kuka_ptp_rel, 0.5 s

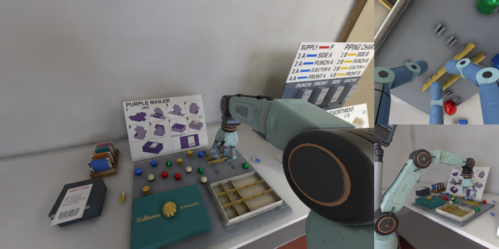R joints -5 19 74 -1 75 -24, 538 46 930, -1 0 -100, 87 50 -1, 28, tips 0 -22 147, 19 11 147, -19 11 146. Torso joints 96. Base. Camera 88 210 1367, 86 0 -51, 0 -100 0

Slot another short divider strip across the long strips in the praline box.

PTP_REL {A1 -0.32, A2 4.94, A3 -6.78, A4 -0.42, A5 1.90, A6 11.24}
GRIP(27.9)
